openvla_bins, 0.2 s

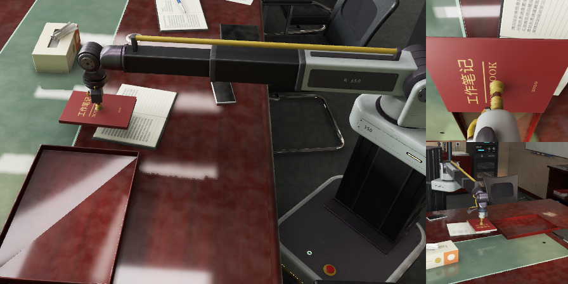R -359 -106 1408, -6 71 70, 98 -8 17, 0. Camera 1000, 6 -71 -70

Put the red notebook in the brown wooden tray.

126 155 101 128 126 126 0
